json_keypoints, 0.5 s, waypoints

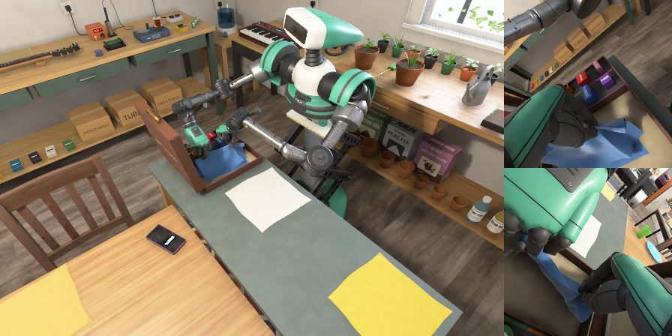R 563 -124 884, 4 0 -100, 1 100 0, 0, tips 14 39 125, 22 49 125, 7 49 126, -10 43 56, -22 42 51. L 429 -115 886, -1 0 -100, 1 100 0, 0, tips 13 -36 126, 21 -47 125, 7 -49 126, -10 -43 56, -22 -41 51. Base. Camera 996 783 1717, -44 -59 -68, -78 63 -4
{"right": {"points": [557.5, -123.8, 1004.0, 562.6, -134.2, 884.1, 562.8, -114.2, 884.0], "thumb": [14.3, 39.4, 125.0], "index": [22.1, 49.4, 125.4], "middle": [6.7, 48.5, 126.2], "ring": [-10.0, 43.2, 55.8], "little": [-21.9, 42.1, 50.8]}, "left": {"points": [430.3, -114.4, 1005.6, 429.1, -104.7, 885.6, 428.8, -124.7, 885.6], "thumb": [13.4, -35.6, 125.6], "index": [21.3, -47.2, 124.6], "middle": [7.5, -49.1, 126.5], "ring": [-10.1, -42.6, 55.7], "little": [-21.8, -41.3, 50.7]}, "base": [0.0, 0.0, 0.000]}

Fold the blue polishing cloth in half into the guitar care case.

{"right": {"points": [558.7, -110.5, 1035.8, 562.3, -120.8, 915.8, 562.5, -100.8, 915.8], "thumb": [18.0, 66.7, 113.1], "index": [19.6, 36.3, 119.8], "middle": [4.7, 35.0, 118.0], "ring": [-10.0, 42.8, 55.8], "little": [-21.4, 41.5, 51.0]}, "left": {"points": [430.5, -101.9, 1036.2, 429.3, -92.3, 916.2, 429.0, -112.3, 916.3], "thumb": [18.1, -67.6, 111.8], "index": [19.3, -34.5, 118.9], "middle": [4.3, -34.1, 117.0], "ring": [-10.3, -42.8, 55.4], "little": [-21.4, -41.1, 51.0]}, "base": [0.0, 0.1, 0.000]}
